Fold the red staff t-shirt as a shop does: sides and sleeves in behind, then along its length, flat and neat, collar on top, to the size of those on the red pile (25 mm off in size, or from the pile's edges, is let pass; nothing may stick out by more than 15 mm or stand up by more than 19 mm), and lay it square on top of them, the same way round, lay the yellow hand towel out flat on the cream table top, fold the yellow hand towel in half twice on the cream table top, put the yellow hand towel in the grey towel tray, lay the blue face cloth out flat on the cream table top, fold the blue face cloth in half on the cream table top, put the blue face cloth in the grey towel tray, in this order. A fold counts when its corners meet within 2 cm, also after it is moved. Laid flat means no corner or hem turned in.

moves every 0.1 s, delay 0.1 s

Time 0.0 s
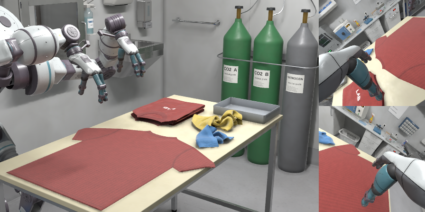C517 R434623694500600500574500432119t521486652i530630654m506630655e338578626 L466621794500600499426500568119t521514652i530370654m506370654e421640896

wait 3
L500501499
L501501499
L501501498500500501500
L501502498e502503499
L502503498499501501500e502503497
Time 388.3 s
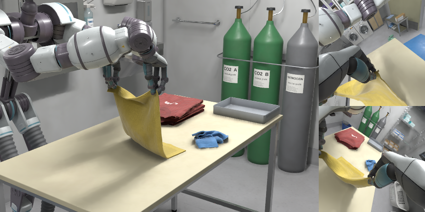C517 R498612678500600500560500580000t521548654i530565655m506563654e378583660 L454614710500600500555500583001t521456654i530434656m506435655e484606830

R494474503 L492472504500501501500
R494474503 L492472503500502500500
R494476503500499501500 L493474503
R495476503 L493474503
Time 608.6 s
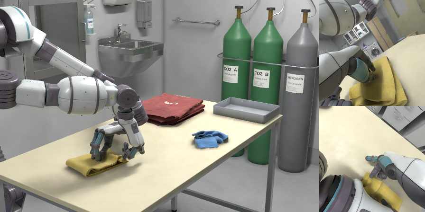C517 R467680677453582533567557452000t573604613i524571657m508554593e365603637 L442681672467585458552553567004t521454653i530430654m506429655e428640809

R504501504t458452488
R504501504t460454490
R504500504t461455489
R504499504t460455489
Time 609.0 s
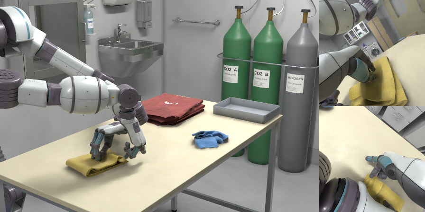C517 R468680678454582533567557452000t573603613i524571657m508554593e366603639 L442681672468585458552553567004t521454654i530430654m506429655e428640809

R504500504t458453488
R504500504t460454489
R503500505t459453488i500494499
R504500505t461455489
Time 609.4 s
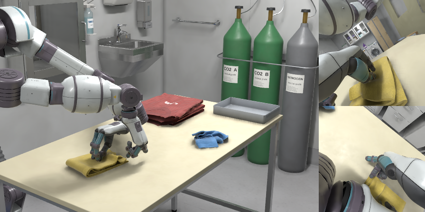C517 R470680680454582533567557452000t573603613i524571657m508554593e368603642 L442681672468585458552553567004t521454654i530430654m506429655e428640809

R504500504t462454489i499495498
R504500504t461452488i498495499
R503500503t463454490i498495499
R502500502t462451488i497495498
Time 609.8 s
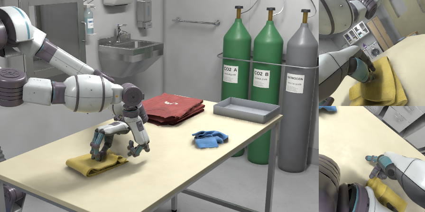C517 R472680682454582533567557452000t573604612i524569656m508554593e369603644 L442681672468585458552553567004t521454654i530430654m506429655e428640809

Rt464453489i497495498
Rt464453489i496495498
R500500500t461450490 Lt500502500
Rt458448494i495497498
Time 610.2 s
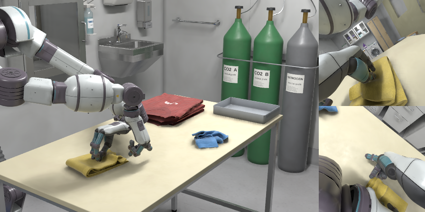C517 R472679683454582533567557452000t581607604i524569656m508554593e370603645 L442681672468585458552553567004t521454653i530430654m506429655e428640809

R500499500t458447495i494497498
R500497500t460449497
R500495500t460449497 L499500500
R500495500501500501500t460449496 Lt499503501
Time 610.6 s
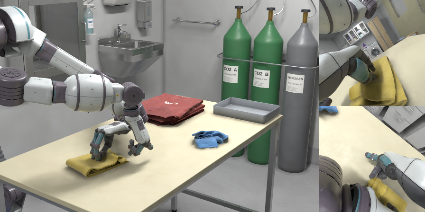C517 R472679683454582533567557452000t581608604i524569656m508554593e370602645 L442681672468585458552553567004t521454653i530430654m506429655e428640809

R500495500t458448495
R500494500t458448495 L500501500
R500494499t460449496
R500494499t460449497 Lt500502500
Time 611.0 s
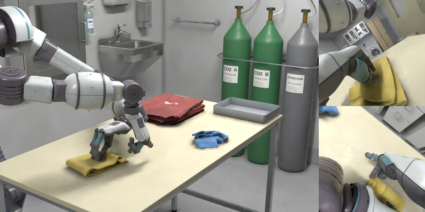C517 R472676683453582534566558452000t581608604i524569656m508554593e370601644 L442681672468585458552553567004t521455653i530430654m506429655e428640809

R500495499t459449496e500494498
R499495499t458448495
R498495498t458448495 Lt501502501
R497496497t459449496
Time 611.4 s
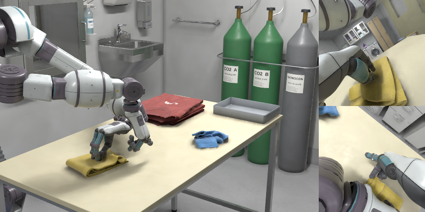C517 R472674682453582533566558452000t581608604i524569656m508554593e370599643 L442681672468585458552553567004t521454653i530430654m506429655e428640809

R497496497t458448495
R497496498t459449496
R497496498t458448495
R497497496t458448495i495497498
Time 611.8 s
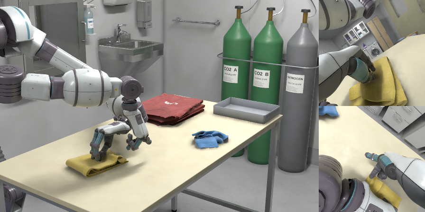C517 R470672681453582533567558452000t581608604i524569656m508554593e368599641 L442681672468585458552553567004t521454653i530430654m506429655e428640809

R497498496t459449496
R497498496t459449496i495497498
R497498496t460450496i495497498
R496498496t460450496i495497498
